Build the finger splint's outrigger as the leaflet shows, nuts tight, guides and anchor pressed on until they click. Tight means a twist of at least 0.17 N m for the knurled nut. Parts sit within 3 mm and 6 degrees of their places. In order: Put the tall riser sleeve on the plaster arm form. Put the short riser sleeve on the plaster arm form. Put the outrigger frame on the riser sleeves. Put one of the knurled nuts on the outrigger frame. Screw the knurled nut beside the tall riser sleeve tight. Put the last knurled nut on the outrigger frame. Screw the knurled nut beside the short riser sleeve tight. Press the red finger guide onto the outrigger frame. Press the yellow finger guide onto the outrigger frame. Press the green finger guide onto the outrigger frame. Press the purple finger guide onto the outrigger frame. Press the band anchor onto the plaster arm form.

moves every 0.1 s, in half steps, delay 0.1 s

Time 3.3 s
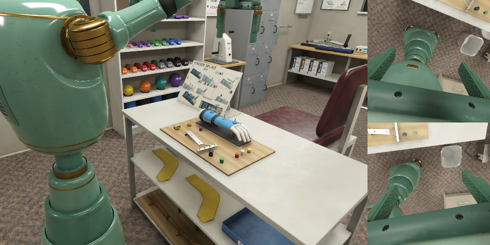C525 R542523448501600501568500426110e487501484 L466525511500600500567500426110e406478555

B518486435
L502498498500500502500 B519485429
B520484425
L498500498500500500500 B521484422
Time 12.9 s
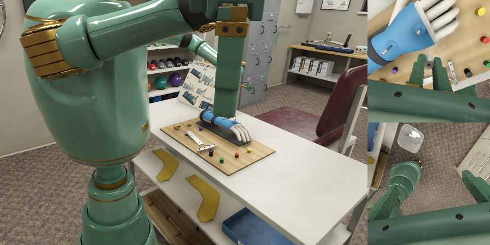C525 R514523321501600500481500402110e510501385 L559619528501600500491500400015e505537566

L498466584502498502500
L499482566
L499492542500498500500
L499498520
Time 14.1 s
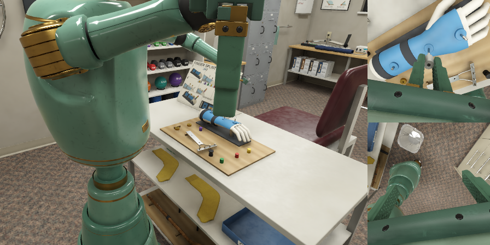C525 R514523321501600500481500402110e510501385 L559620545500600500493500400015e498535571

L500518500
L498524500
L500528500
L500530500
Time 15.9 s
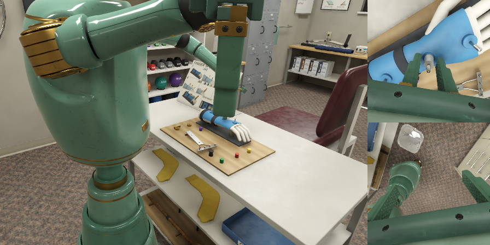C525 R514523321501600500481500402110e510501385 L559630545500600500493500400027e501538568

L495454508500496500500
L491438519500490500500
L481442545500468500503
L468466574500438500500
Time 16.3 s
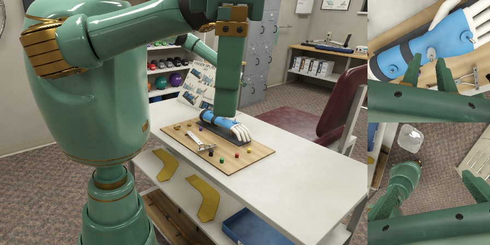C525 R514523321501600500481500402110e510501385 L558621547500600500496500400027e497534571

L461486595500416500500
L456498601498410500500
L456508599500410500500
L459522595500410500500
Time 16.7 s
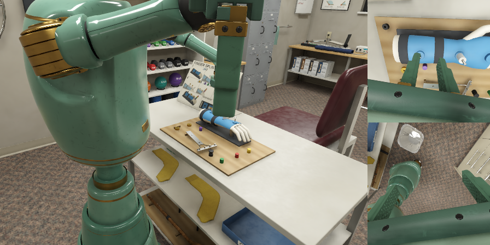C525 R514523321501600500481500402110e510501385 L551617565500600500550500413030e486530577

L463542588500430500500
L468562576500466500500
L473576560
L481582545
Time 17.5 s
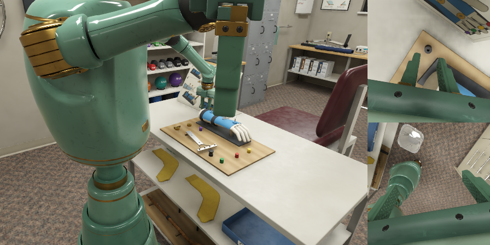C525 R514523321501600500481500402110e510501385 L540641592500600499585500448030e488537575

hold
L500500500
hold
hold
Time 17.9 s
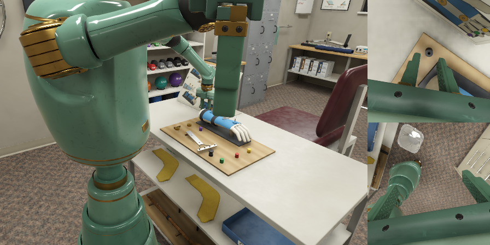C525 R514523321501600500481500402110e510501385 L540642593500600500585500448030e489538575

L498512498
L498526496
L500532498e517518487
L500532500e521516486
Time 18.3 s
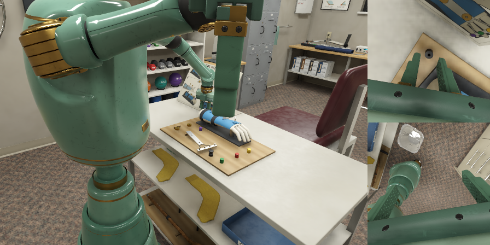C525 R514523321501600500481500402110e510501385 L539646592500600500585500448030e490540574

L500528500e515518487
L500522498
L498512500
hold
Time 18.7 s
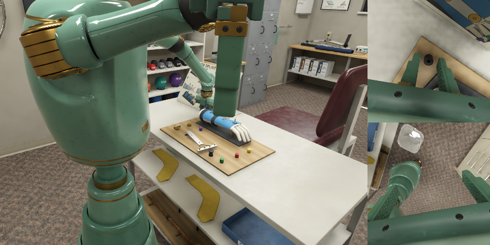C525 R514523321501600500481500402110e510501385 L539652592500600500585500447030e493544571

hold
L500498500502500500478
hold
hold
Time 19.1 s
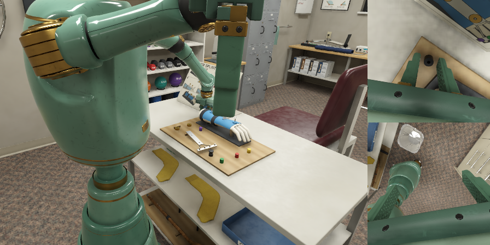C525 R514523321501600500481500402110e510501385 L539652592500600501585501448017e494544571

hold
L500498500
L500484500500504500500
L500466498500510500500
L498444498498518500500
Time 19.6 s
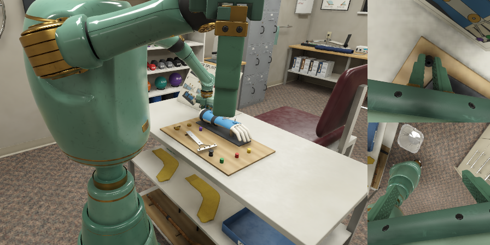C525 R514523321501600500481500402110e510501385 L540650592500600501585501447014e493543572

L500426496498524500500
L505420484500528500500
L514424469500530500500
L526438448500532502500
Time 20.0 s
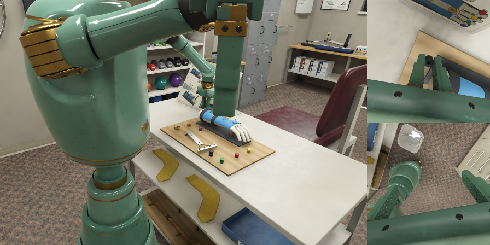C525 R514523321501600500481500402110e510501385 L540636591500600501574500433014e486534577

L535452428500534502500
L540462419500534500500
L542470415498534500500
L542474415498536502500
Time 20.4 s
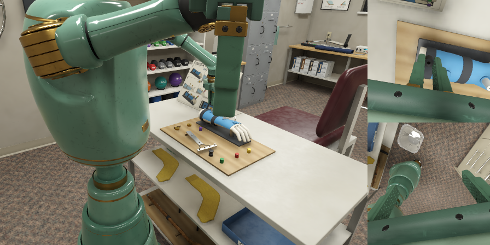C525 R514523321501600500481500402110e510501385 L547625577500600501555501417014e485531577

L543474413500536502500
L543472413500534500500
L542472415500534500500
L540478415500534500500e548504474
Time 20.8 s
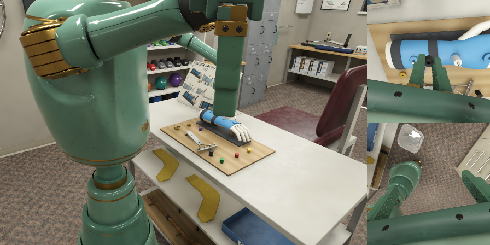C525 R514523321501600500481500402110e510501385 L556619558500600500531500405014e492532574

L543480413500534500500e550500470
L542486417500532500500
L538492425498530500500
L526496444498522500500
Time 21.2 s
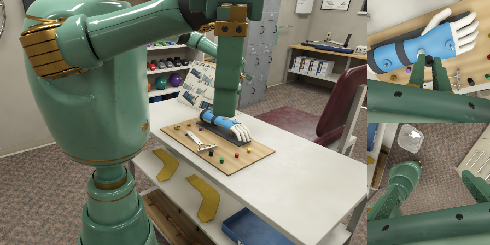C525 R514523321501600500481500402110e510501385 L565615540500600501506501400014e503534568

L517498463500514500500
L507498482
hold
hold
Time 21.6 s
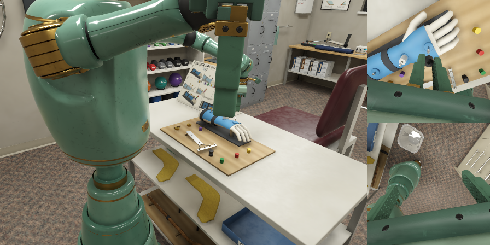C525 R514523321501600500481500402110e510501385 L570614531500600500494500400014e509535563

hold
L498514500
L498528500
L498530502
L500524502
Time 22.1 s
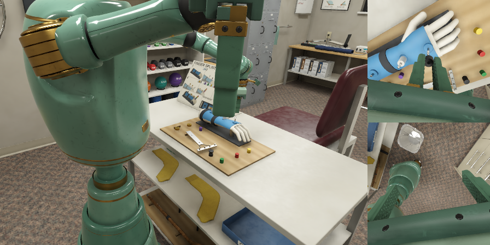C525 R514523321501600500481500402110e510501385 L570617531500600500495500400014e509536562

L498518502
L498516500
L498522500
L500528500500502500500
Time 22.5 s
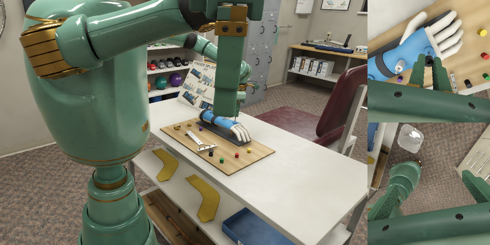C525 R514523321501600500481500402110e510501385 L569622531500600500495500400014e510539561

L500528500
L500522500
L498514500
hold
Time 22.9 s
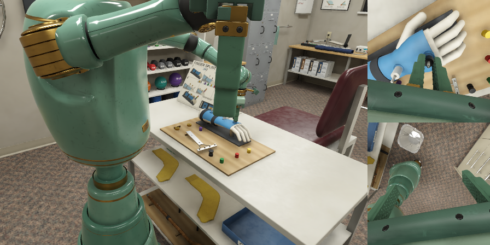C525 R514523321501600500481500402110e510501385 L570628531500600500494500400014e511541560

hold
hold
L500498500500500500513
hold
hold
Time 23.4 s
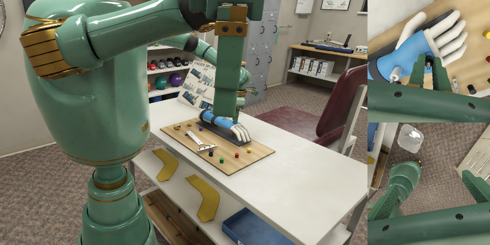C525 R514523321501600500481500402110e510501385 L569628531500600500494500400022e511541560

hold
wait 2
L498492500
L498478500500502500500
L486474495500512500523
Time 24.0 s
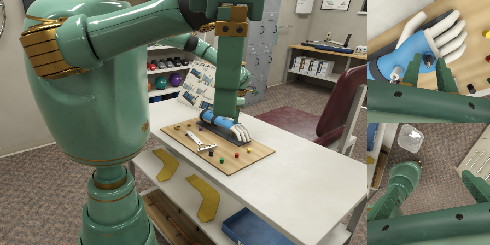C525 R514523321501600500481500402110e510501385 L569627531500600500494500400027e511541560

L461484489500528504500
L435502483501542508500
L419522480501550508500
L413534477502554506500
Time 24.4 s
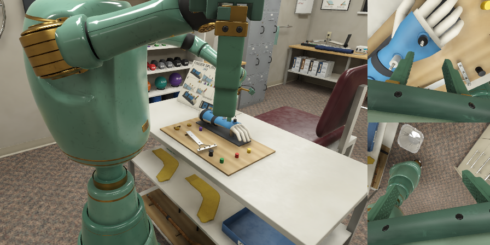C525 R514523321501600500481500402110e510501385 L560625528497600501470500405050e507539564

L411536477504554506500
L412536475506554506500
L414538475506554506500
L417536478504550506500e494510502
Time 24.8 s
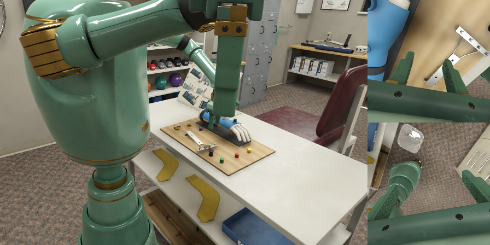C525 R514523321501600500481500402110e510501385 L540634523494600506434501425050e502541567

L425532478502546504500e494510502
L441524484500536502500e494508502
L459516489500524500500
L477508492498514500500
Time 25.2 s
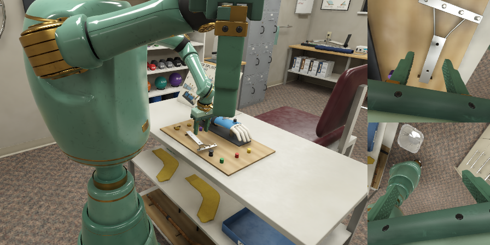C525 R514523321501600500481500402110e510501385 L526640519495599509414500448050e501543567

hold
hold
hold
hold
L498510502502500500490
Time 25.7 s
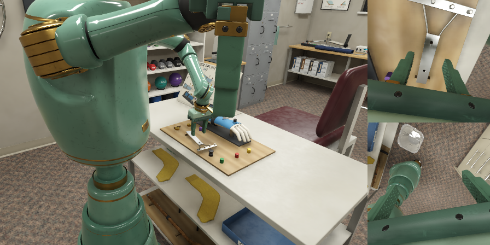C525 R514523321501600500481500402110e510501385 L524641519495600508412500452050e500544567

L498524502
L498532502
L498532500
L498530500
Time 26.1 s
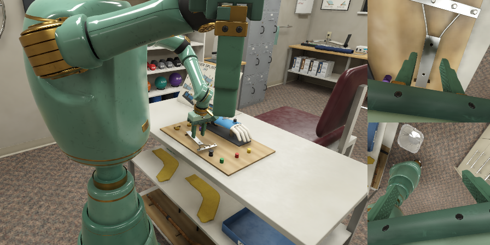C525 R514523321501600500481500402110e510501385 L524645519495599509412500452040e501546566

L500524500
L500514500
L500508500
hold
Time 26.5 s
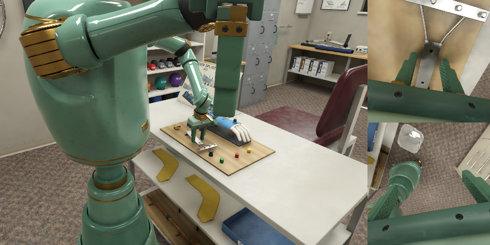C525 R514523321501600500481500402110e510501385 L524650519495599509412500452040e502549564

hold
L500498500500500500475
hold
hold
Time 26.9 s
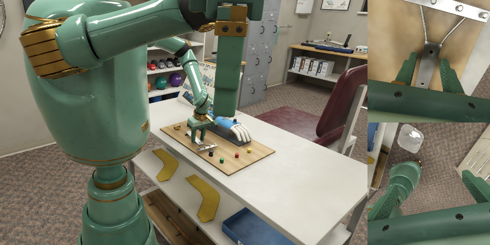C525 R514523321501600500481500402110e510501385 L524651519495599509412500452030e502549564

L498500500
L498498500
L498486500
L502470500
L516454505498498498500
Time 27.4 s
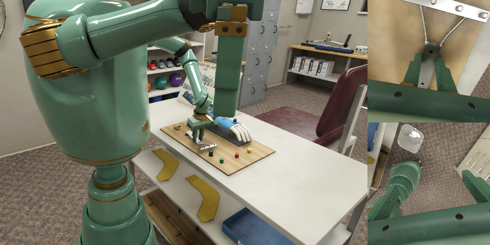C525 R514523321501600500481500402110e510501385 L523650519495599509412500452025e502549564

L533440509494494498500
L553438514494492498500
L567440521494492498500
L574442524494492498500
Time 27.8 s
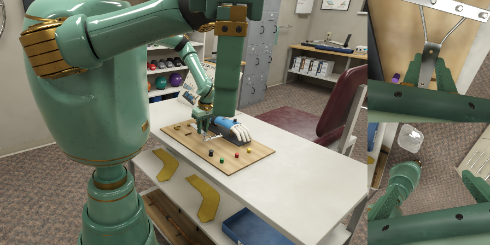C525 R514523321501600500481500402110e510501385 L531638521496600506414500449025e500542568

L575440522494492496500
L575440522494492496500
L574442524494492496500
L567448521498494498500
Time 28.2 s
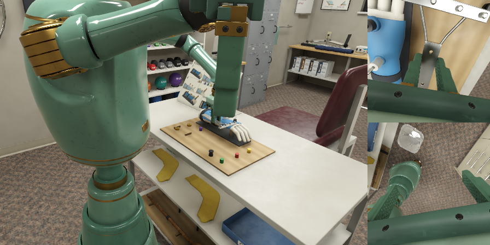C525 R514523321501600500481500402110e510501385 L547625526499600501417500444025e500537569

L559454518500494498500
L543464513
L525476508500498500500
L512488505
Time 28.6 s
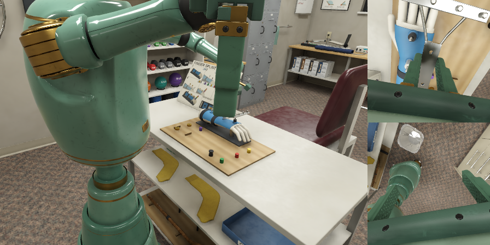C525 R514523321501600500481500402110e510501385 L560616529500600500420500441025e503535568

hold
hold
hold
L511506509
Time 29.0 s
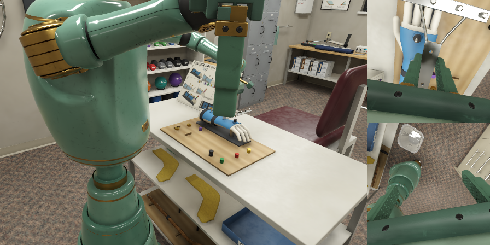C525 R514523321501600500481500402110e510501385 L561614530500600500420500440025e504535567

L523512516
L525516518
L521518516
L513518511
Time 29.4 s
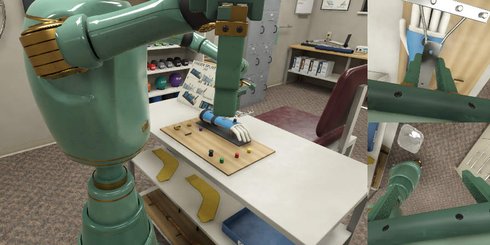C525 R514523321501600500481500402110e510501385 L566617533499600500420499440025e506536566

L506514504
L500512502
L500510502
L500510500e502498498
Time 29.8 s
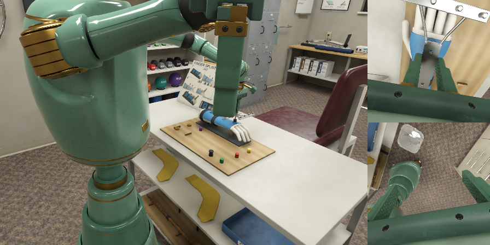C525 R514523321501600500481500402110e510501385 L567621534500600500420500440025e507538564

L498508500e504496498
L498510500
L500512500
L500516500
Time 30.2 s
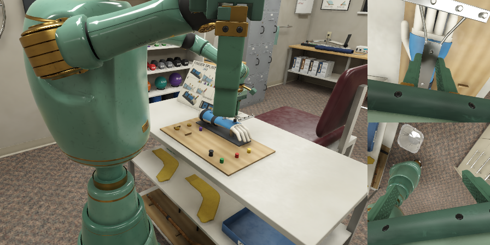C525 R514523321501600500481500402110e510501385 L567624534500600500420500440025e508538563

L500516500
hold
hold
hold
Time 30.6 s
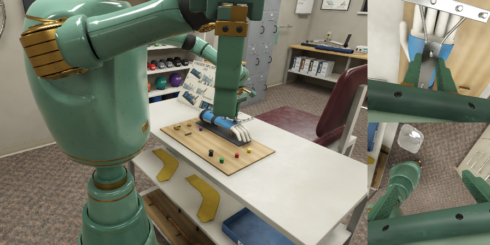C525 R514523321501600500481500402110e510501385 L567626534500600500420500440025e508539563

L498500500500500500512
hold
hold
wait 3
L500490500500498498500
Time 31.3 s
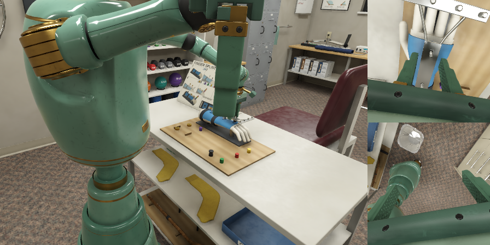C525 R514523321501600500481500402110e510501385 L567626534500600500420500440037e508539563

L498476502500494498500
L481468511500484500500
L454470525500472500500
L429478539500462500500
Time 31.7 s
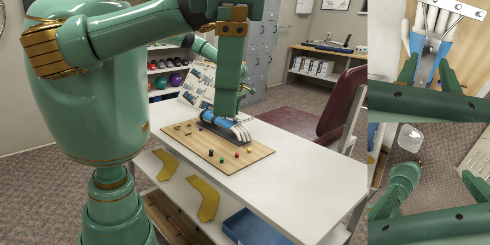C525 R514523321501600500481500402110e510501385 L566622535500600500424500436037e506537565

L414484546500456500500
L408494549500452500500
L406508549500452502500
L408524547498452502500
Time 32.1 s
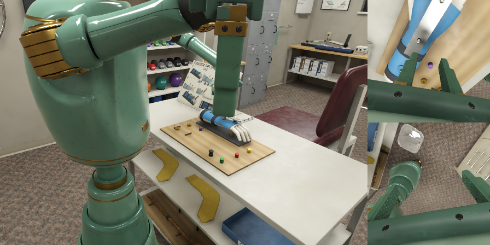C525 R514523321501600500481500402110e510501385 L549618545501600501448501415037e490532575

L416538546498452500500
L423550542500452500500
L427562541500452500500
L433566535500456500500
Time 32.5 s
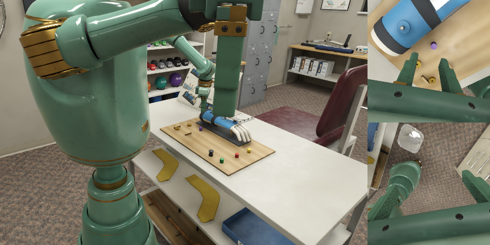C525 R514523321501600500481500402110e510501385 L531626554500600500482500402037e478528580

L439562532500460500500
L452550526500466500500
L467534518500476500500
L481518511500488500500
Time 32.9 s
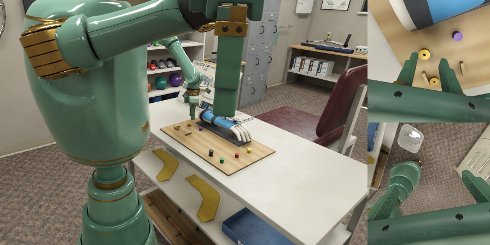C525 R514523321501600500481500402110e510501385 L518640561500600500513500401037e476528580

L492506503500496500500
hold
L498498500500500500500
hold
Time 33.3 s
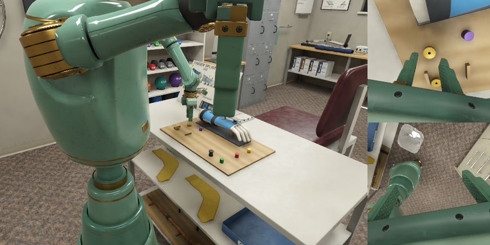C525 R514523321501600500481500402110e510501385 L515642563500600500518500402037e476529580

L500506500
L500520498
L500528498
L500530498
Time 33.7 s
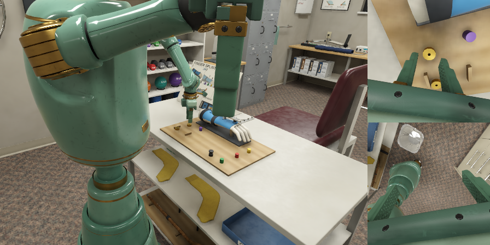C525 R514523321501600500481500402110e510501385 L515645563500600500518500402037e477530580

L500530498
L500526500
L500516500
L498508500
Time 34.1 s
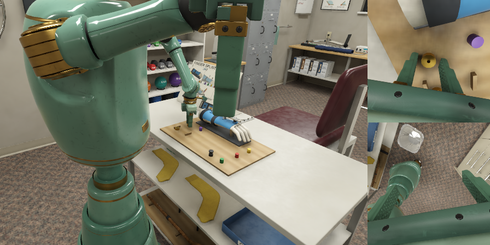C525 R514523321501600500481500402110e510501385 L515651562500600500518500402037e481534579

hold
L500498500
L500498500500500500476
hold
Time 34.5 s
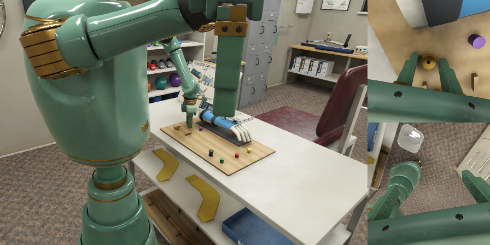C525 R514523321501600500481500402110e510501385 L515652562500600500518500402037e481534578

hold
hold
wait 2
L502484498500494500500
L508466497500486500500
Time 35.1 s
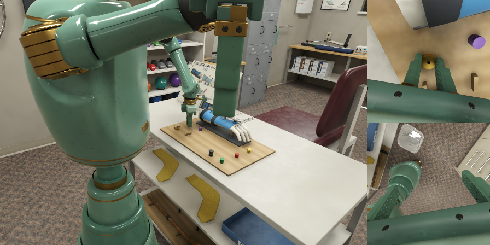C525 R514523321501600500481500402110e510501385 L515651562500600500519500402024e481534578

L531448488500472500500
L554436480500458500500
L566430473500450500500
L570426469500446500500
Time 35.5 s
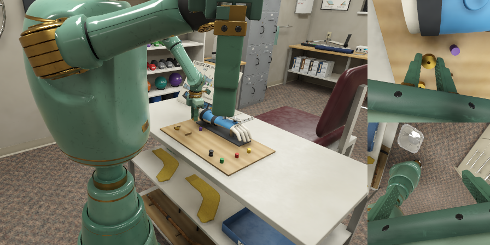C525 R514523321501600500481500402110e510501385 L523640559500600500542500409024e479531579

L572424469500444500500
L572424471498444500500
L574426471498444500500
L574428469500446500500
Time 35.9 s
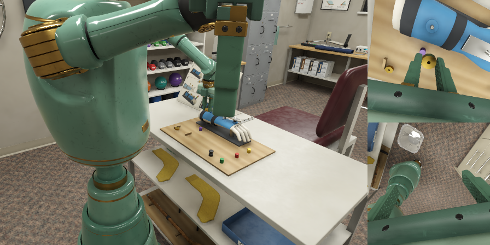C525 R514523321501600500481500402110e510501385 L539623553500600500575500434024e482530579

L577442468502448500500e554500480
L574460469500454498500
L562478477500466498500
L537494485500478500500
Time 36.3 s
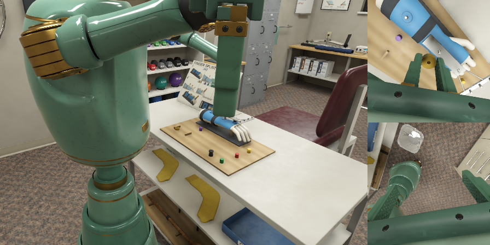C525 R514523321501600500481500402110e510501385 L555612546500600500594500466024e492530575

L519498493500488500500
hold
L498498500500500498500
hold
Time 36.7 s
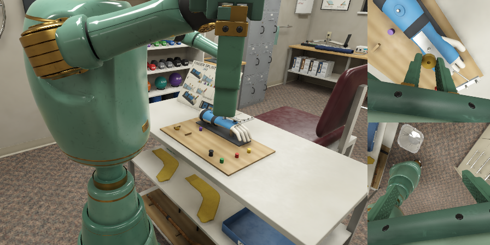C525 R514523321501600500481500402110e510501385 L559612545499600500596500473024e497531572

hold
L500512500
L500524500
L498534500
